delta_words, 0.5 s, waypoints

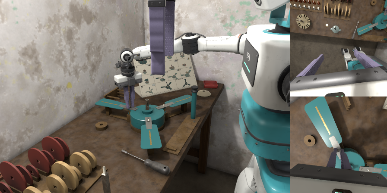R -94 537 1086, 0 100 0, 88 0 48, 16. L 35 133 489, 0 100 0, 22 0 98, 128. Base. Camera 626, -1 41 91, 100 3 0

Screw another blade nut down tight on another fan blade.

R right 0 ccw 18 close 16 B500500500
